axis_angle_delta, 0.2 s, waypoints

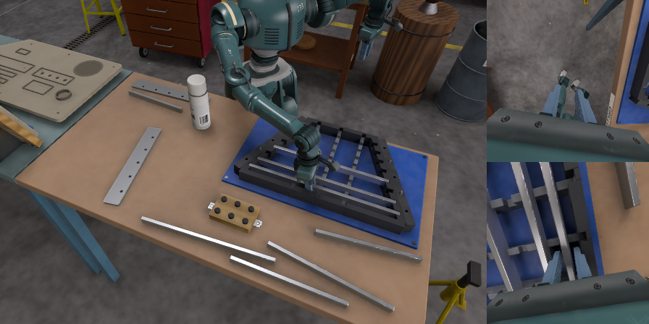R 668 -223 47, 15 12 -98, 62 -78 0, 24. L 325 246 209, 0 0 -100, 38 -92 -1, 28. Base. Camera 1159 -727 936, -58 31 -75, 47 88 0

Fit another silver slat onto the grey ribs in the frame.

right position: 0.0 0.0 0.1; rotation: 0.02 -0.02 -1.00 0.2
left position: 0.0 0.0 0.0
base: 0.0 0.0 0.0
